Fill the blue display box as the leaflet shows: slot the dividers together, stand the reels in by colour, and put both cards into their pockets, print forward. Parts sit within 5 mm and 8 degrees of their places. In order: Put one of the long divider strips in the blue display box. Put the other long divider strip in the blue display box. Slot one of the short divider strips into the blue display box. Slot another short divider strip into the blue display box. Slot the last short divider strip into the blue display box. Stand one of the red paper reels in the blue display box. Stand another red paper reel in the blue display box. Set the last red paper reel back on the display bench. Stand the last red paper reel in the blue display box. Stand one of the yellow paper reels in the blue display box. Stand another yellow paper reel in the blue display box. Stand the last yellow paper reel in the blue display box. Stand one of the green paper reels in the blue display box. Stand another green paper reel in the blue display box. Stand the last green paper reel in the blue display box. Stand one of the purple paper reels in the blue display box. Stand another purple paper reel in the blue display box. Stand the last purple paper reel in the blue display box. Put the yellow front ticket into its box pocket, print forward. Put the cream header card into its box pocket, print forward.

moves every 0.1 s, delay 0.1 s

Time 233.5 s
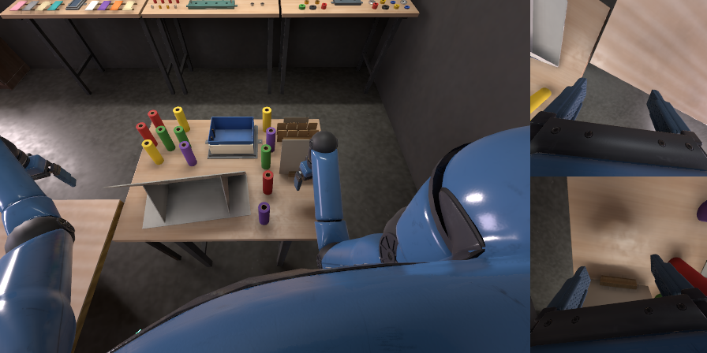C560 R544689353500600500406500467094e548654277 L336663336500600500406500467094e392615280

hold
R500497500 L500497500
R500490500e500491500 L500490500e500491500
R500482500e500482500 L500482500e500482500
R500479500e500478500 L500478499e500479500
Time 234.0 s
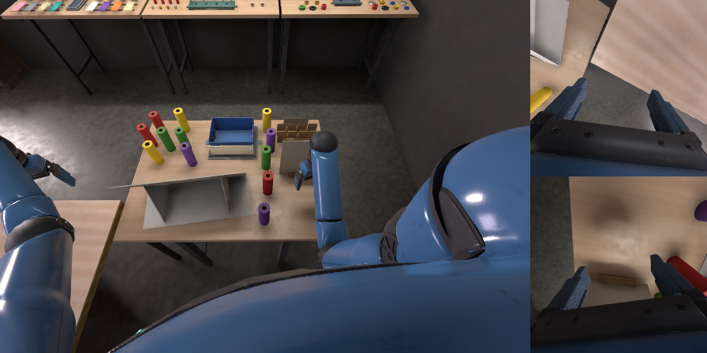C560 R544688353500600500406500467094e548656277 L336663336500600500406500467094e392616280

R500481499e500480499 L501481499e500480500
R500487499e500485499 L501488499e500486500
L500496500
hold
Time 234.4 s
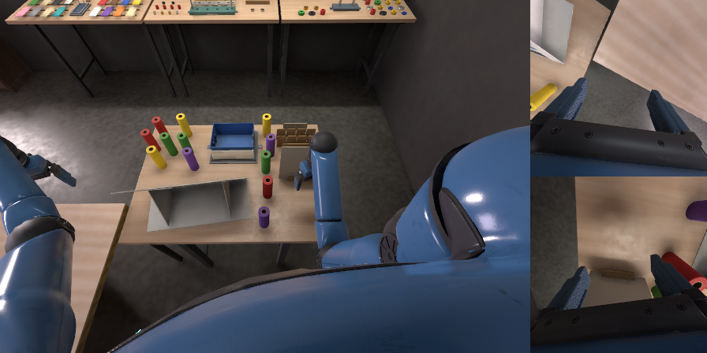C560 R544689353500600500406500467094e547654277 L336663336500600500406500467094e392615280

hold
L500499500
hold
R503499499500499499500 L501497499
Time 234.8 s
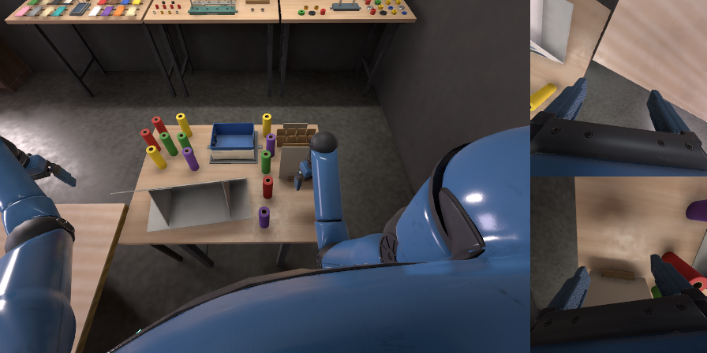C560 R544689352500600500406500467094e548654276 L336663335500600500406500467094e392615280

R508498499501497498500 L501491498502499502500
R515496499501495495500 L502488495505496504500
R525493498501491492500 L505491490509494506500
R533490496501488489500 L508493485512492508500
